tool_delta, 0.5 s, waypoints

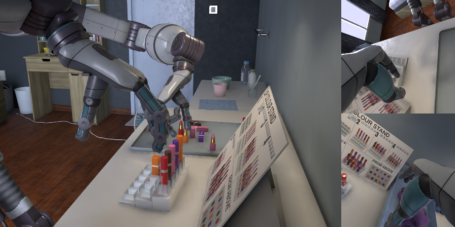R -88 209 550, 0 100 0, 97 0 -23, 119, tips 21 -14 152, 30 130 154, 6 130 155. L 28 345 967, 35 91 -23, 81 -17 56, 17, tips 22 -32 153, 23 -85 155, 8 -54 92. Base. Camera 462, 0 30 96, 100 0 0

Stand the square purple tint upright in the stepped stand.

R500500500500500500500t500500500i500500500 L573611511517533552500t500500500i500500500m500500500 B500500500
